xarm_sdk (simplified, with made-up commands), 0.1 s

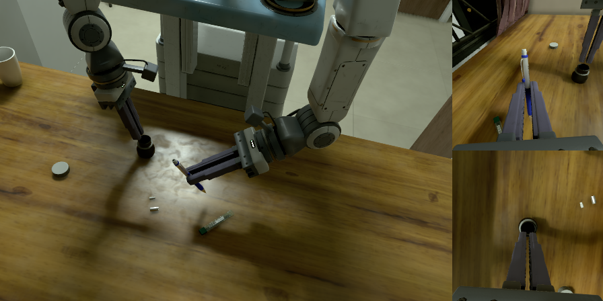R 599 -65 813, 0 24 -97, 100 0 0, 4. L 691 86 840, 36 -81 -45, -91 -41 0, 9. Camera 1060 186 1386, -63 -8 -77, -22 97 9
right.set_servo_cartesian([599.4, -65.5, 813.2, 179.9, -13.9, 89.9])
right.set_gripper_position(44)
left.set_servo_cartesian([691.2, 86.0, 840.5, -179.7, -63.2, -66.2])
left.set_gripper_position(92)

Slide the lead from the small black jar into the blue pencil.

right.set_servo_cartesian([599.4, -65.5, 813.3, 179.9, -13.9, 89.9])
right.set_gripper_position(1)
left.set_servo_cartesian([691.1, 86.0, 840.5, -179.7, -63.2, -66.2])
left.set_gripper_position(0)
